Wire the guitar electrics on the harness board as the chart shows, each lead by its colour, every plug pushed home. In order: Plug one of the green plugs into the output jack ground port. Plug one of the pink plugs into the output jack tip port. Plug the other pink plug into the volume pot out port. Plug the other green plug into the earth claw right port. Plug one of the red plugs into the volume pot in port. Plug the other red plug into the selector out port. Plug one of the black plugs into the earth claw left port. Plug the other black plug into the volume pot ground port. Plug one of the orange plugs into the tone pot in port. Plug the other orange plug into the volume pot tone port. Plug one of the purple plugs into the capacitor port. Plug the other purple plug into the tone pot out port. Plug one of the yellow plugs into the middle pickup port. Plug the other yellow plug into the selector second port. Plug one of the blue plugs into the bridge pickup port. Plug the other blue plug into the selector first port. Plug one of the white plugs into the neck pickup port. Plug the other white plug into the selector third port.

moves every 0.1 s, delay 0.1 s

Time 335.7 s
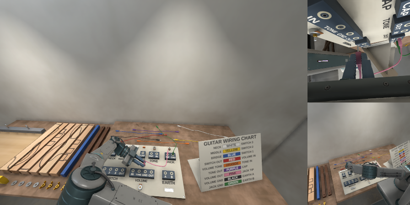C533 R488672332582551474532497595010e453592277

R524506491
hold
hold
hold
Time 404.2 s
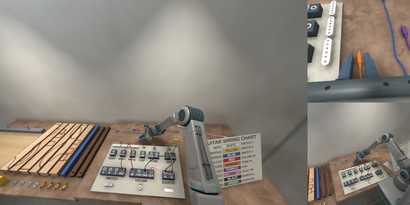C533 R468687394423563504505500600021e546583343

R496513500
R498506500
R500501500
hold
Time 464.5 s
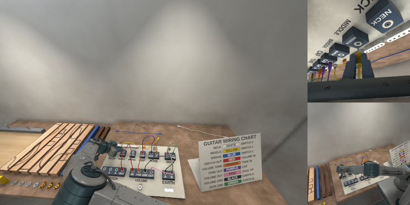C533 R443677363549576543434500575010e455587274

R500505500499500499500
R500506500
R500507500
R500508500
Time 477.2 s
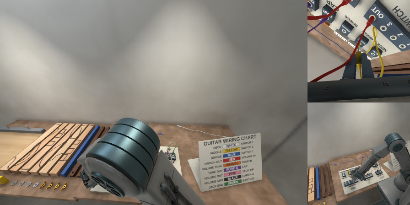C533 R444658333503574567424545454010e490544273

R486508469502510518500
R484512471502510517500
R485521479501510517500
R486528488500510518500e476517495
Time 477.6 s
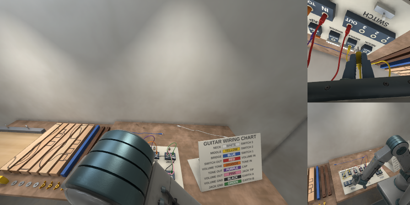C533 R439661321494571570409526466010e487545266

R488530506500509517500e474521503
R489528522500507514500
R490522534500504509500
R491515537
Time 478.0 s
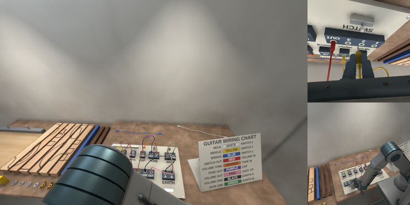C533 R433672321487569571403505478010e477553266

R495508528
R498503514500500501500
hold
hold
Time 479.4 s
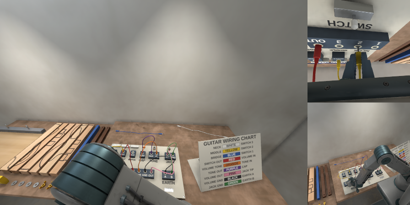C533 R429679332485568572402501479010e472560272

R500510500
R500512501
R500513503500500500500
R500513503
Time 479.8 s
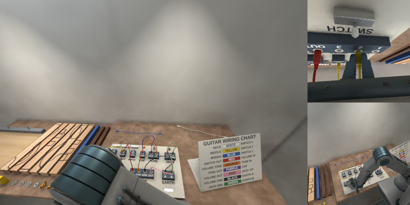C533 R429682333485567572402501479010e469562273

hold
hold
R500504501499500500500
R500500500500500500511
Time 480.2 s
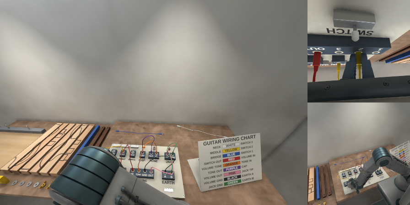C533 R429682333485566573402500479010e468563273

R500499499
hold
R500498499
R500497498
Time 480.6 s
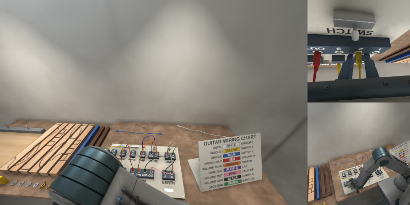C533 R429682332485566574402500479021e469563272

R503488488
R506476477500500499500e516479483
R510464476499499495500
R512460484498498490500
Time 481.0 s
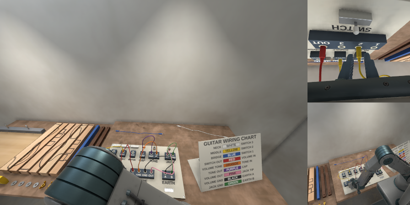C533 R431675326485566573402501479021e472558269

R508463501496497485500
R503469515495496482500
R498475526494496481500
R498479531494495481500
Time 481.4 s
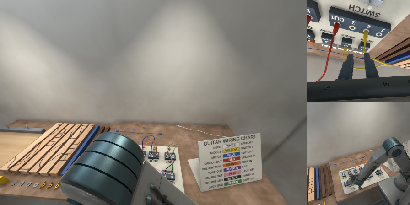C533 R434661328496572569406520474021e483548269

R503483533493495481500
R510485534492494481500
R518489535492494482500
R523491535491494483500
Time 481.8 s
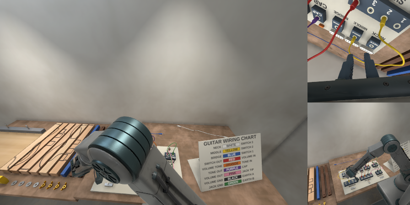C533 R436654341511578562416541465021e487548279

R526495535491494483500
R527498535490493483500
R528501535489493483500
R528502535489493483500
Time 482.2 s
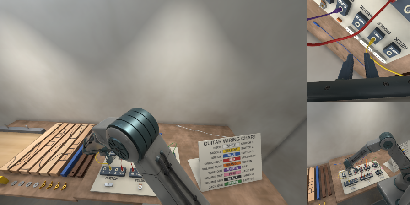C533 R446653355525581553431553452021e490549289

R527502535489494484500
R527503534488494485500
R527502534487493485500
R528502535487493486500
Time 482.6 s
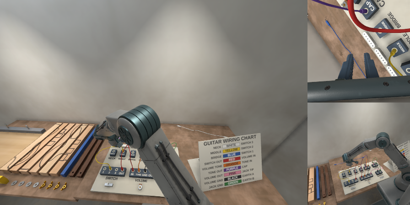C533 R457653369539582543447558437021e492554301

R527503535487494486500
R527503535486494487500
R527503535485493487500
R528503534485493488500
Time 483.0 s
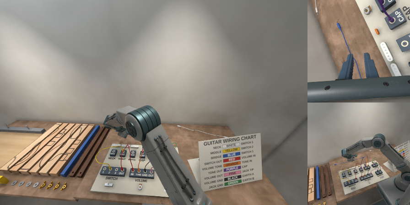C533 R467654383551580531464553423021e493562312

R532507533485494488500
R537510533484494488500
R542515532484494489500
R545518530484495490500
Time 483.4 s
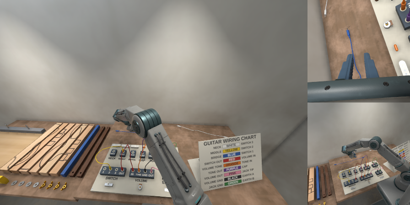C533 R481657396562576518479539410021e495573324

R546523526483495490500
R544527524483495491500
R538531523482495491500
R532532522483496492500
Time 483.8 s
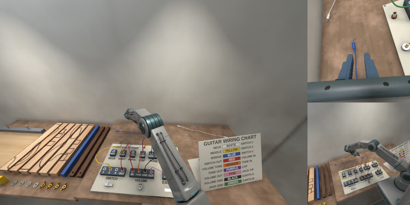C533 R498667407571570505489518402021e499588335

R524533520486496494500
R518529517490497496500
R510517510
R504507504
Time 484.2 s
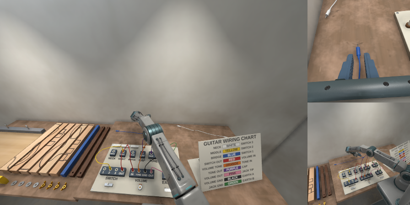C533 R507679415576565496494500400021e501611343

hold
hold
hold
R508506499
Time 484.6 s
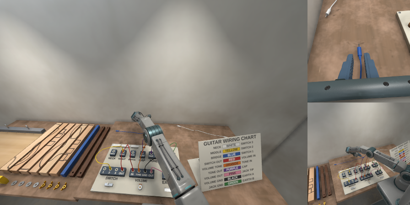C533 R508680415576564496495500400021e501614343

R517512499500499500500
R522517499
R520519499499499500500
R515520498
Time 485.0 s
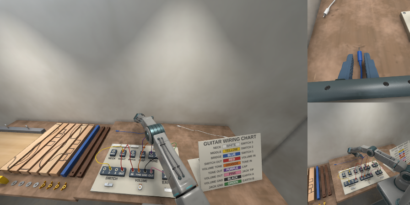C533 R514685415577564497496500400021e503612344

R510520499
R504513499
R501507500
hold
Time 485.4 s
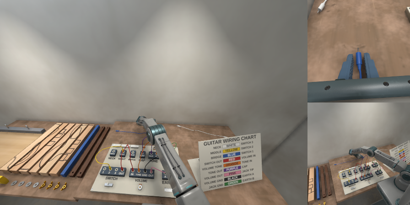C533 R518692414577564496496500400021e505614345

R500500500500500500479
hold
hold
R500500500
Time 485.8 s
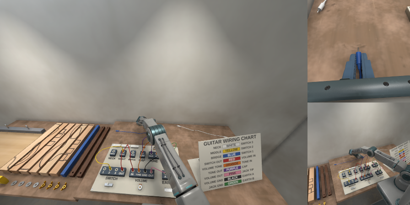C533 R517692415577564497496500400010e505615345

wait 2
R498487498498499502500
R495474496496499506500
R491466493492499510500
R489470490489498513500
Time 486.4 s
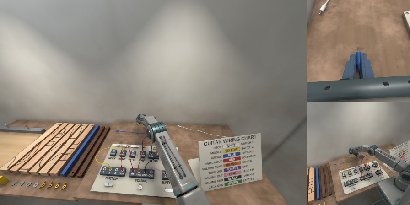C533 R516685414573568495497496400010e506609345

R487473488488497515500
R485474486489497516500
R484475485489497516500
R483477485489497516500
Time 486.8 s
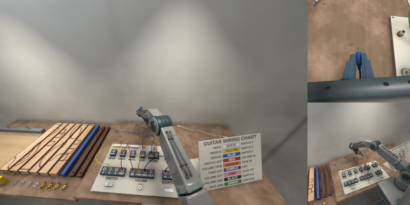C533 R510674409559580486504480402010e512596344

R482479484490496516500
R481479483491496517500
R481480482491496517500
R481481483492496517500
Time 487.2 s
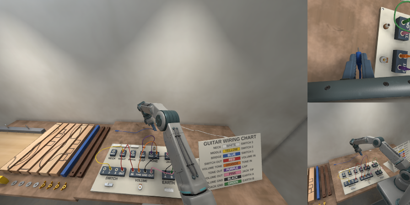C533 R503666402541589478515469406010e518587342

R480483483492495517500
R480484482493495518500e521485497
R480486481493495518500
R479488480494495518500
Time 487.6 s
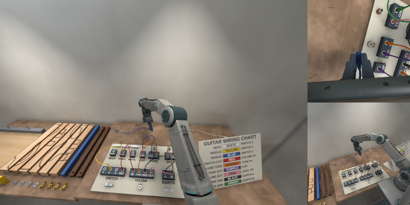C533 R495659395521593470530465411010e525579340

R478492480494495518500
R477496480495496518500
R478501480495496519500
R479506480496495519500
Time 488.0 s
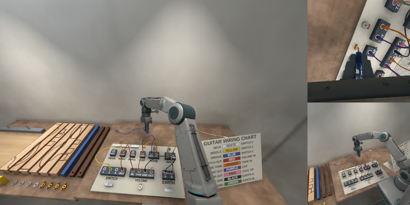C533 R486656387500593464544468416010e533575339

R480511481497495519500
R481514482498495519500
R483518484499496519500
R486522485499496519500
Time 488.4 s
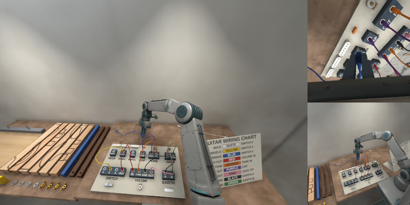C533 R478661379479589459557478421010e541575339

R487524486499496519500
R486523485500496519500
R480520481501497516500
R475517476501498513500
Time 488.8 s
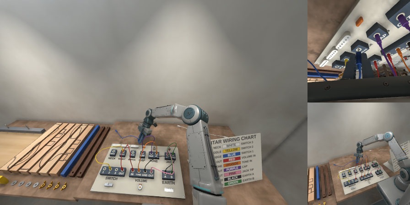C533 R473670373459580457565493425010e550581342

R472514474
R474510477500500503500
R483505485
hold
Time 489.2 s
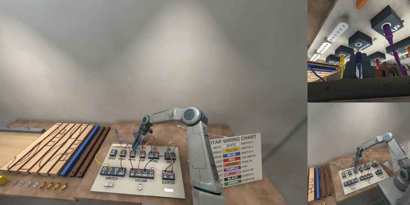C533 R462675364452577457567499426010e551585344

hold
hold
hold
hold
R501502500500499500500
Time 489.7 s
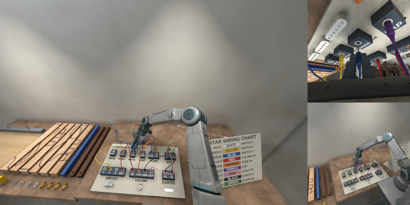C533 R462675363452577457567499425010e550585344

R501504500
R501506500
R500507500500500501500
R500508500
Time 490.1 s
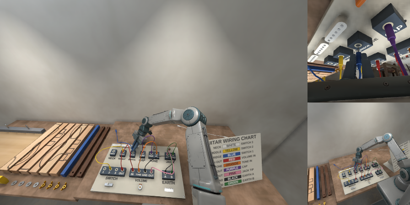C533 R462677363453577456567499426010e550586345

R500509500
R500509500
R500511500
R499513499
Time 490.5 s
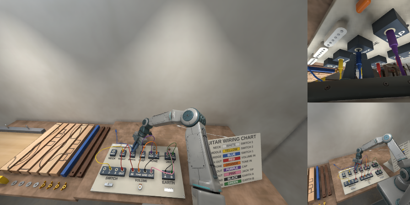C533 R462680363452576456567500426010e550588346

R498515498
hold
R498510498
hold
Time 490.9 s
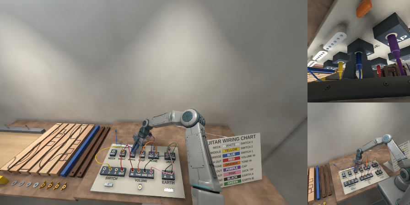C533 R461682363451575456567500426010e550590347

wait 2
R499505499500500499500
R500501500500500500511
R500500500
hold
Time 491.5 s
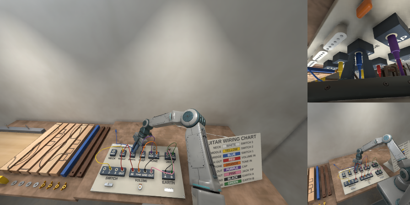C533 R462682363451575456567501426021e551590346

R500499500
R501497502
R508487508
R515474515
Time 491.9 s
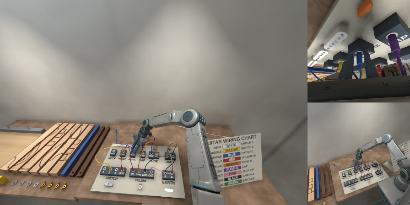C533 R462681363451575456567500426021e551590346

R517465520504498501500
R513464522509497503500
R505467520515495504500
R498471519518494504500
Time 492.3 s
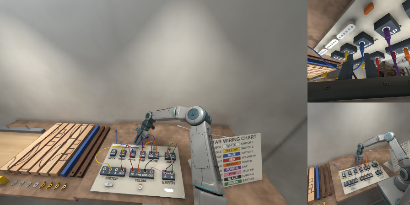C533 R468668371450577461569508428021e555584343

R490475517519494503500
R485479517519494503500
R481482516519493502500
R478484516519493502500
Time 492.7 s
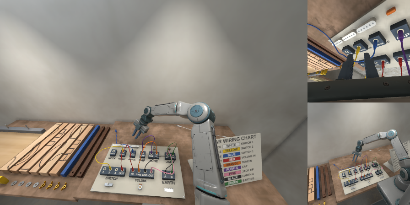C533 R464658378449583477574529440021e555575339

R475488517519493501500
R475492517519493500500
R475495518519493499500
R474497518519493499500
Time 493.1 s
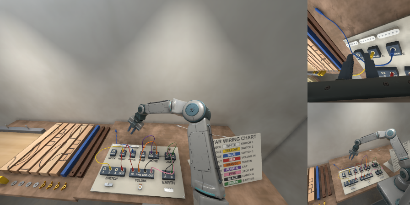C533 R454654385450586495579543457021e548571337

R474499518519493498500
R474501518519493498500
R474502518519493497500
R474503518519493496500
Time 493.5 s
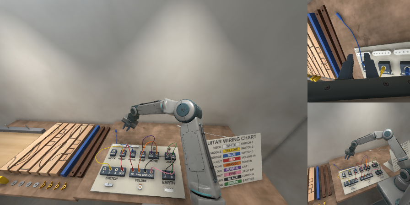C533 R443654392452587512584550478021e538570336

R474503518519493495500
R474504517519493495500
R475505518519493494500
R476508517518493493500
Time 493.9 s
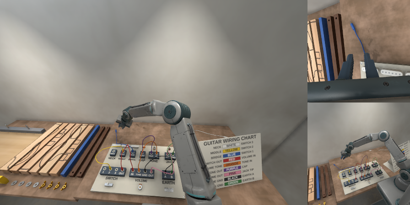C533 R433655399455584530588547499021e526570335

R476512517518494492500
R477515516518494492500
R478517515518494491500
R481519514517494491500
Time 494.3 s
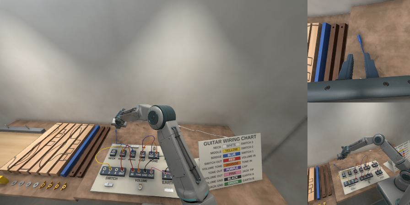C533 R423660406460579546592536518021e510572331

R483523512517495490500
R485526511517495489500
R486527509517495489500
R489528508516496489500
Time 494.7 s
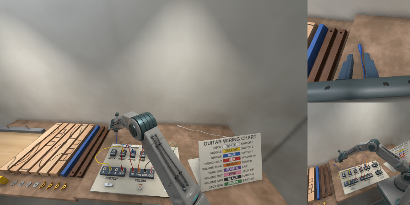C533 R416669411466572561593517532021e491578324

R490527507513497491500
R490525507509498493500
R494517505
R499508503502500499500
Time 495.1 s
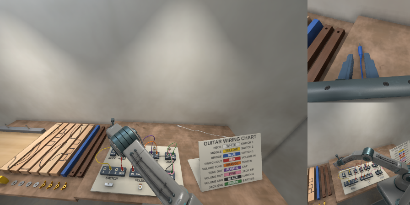C533 R412680414471565571593501537021e473590315

hold
hold
hold
hold
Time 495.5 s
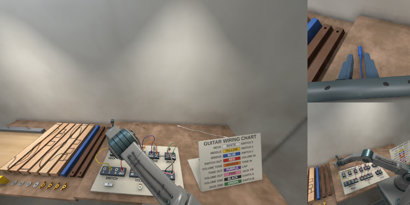C533 R411681414471564571593500537021e471593314

hold
R501500500
hold
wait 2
R497505508
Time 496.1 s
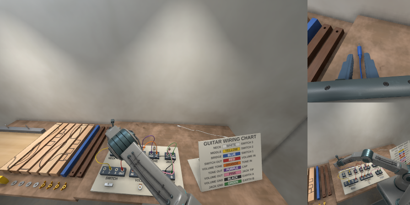C533 R412681414471564571593500537021e471593314

R494511516
R494517521500499500500
R494518520
R495518514
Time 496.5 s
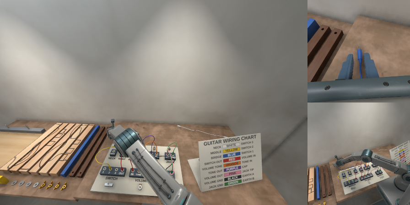C533 R410684419471564571593500537021e474599320

R497518509
R499513504
R500506501
R500501500
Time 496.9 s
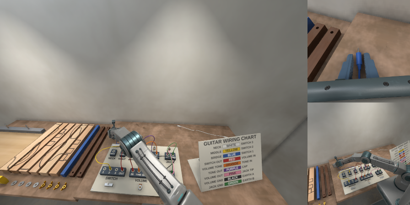C533 R408691423471564571593500538021e476609325

hold
hold
R500500500500500500479
hold
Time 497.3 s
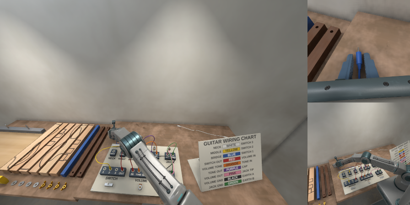C533 R408692423471564571593500538019e476609325

hold
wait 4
Re505500505
Re509499507
Re511500510
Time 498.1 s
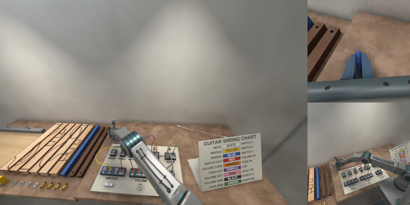C533 R408692423471564571593500538011e476609326

R500499500e511500509
R500489496499502503500e508489505
R501476493497505506500
R500468488495509509500
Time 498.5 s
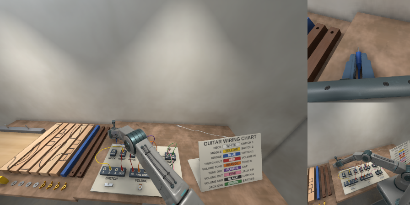C533 R408689422470564571593503536011e480608329

R500471485494512512500
R499475482493513513500
R499476480493513513500
R499476479493513513500
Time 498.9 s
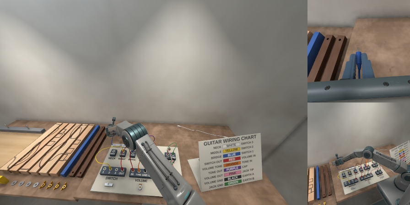C533 R408678416471565570596521520011e481595326

R499477478493513514500
R498477477493513514500
R498478476493513513500
R497479476493513513500
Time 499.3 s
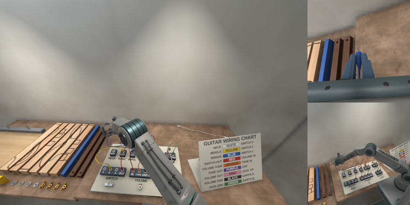C533 R407668407471566569592540501011e481584320

R497479476493513513500
R497478476493513513500
R497477476493513513500
R496478475493514513500
